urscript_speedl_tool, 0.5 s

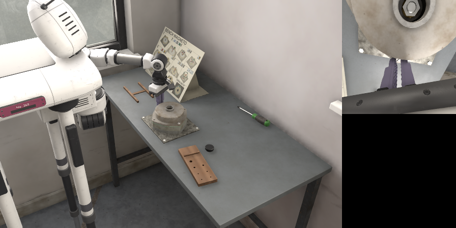R -57 994 1508, 0 100 0, -57 0 -82, 9. Base. Camera 1065, 0 57 82, 100 0 0

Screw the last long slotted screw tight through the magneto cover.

speedl(in_tool([0.006, -0.011, 0.000, 0.01, 0.00, 2.05]), a=5)
rq_move(255)
set_base([0.000, 0.000, 0.000])
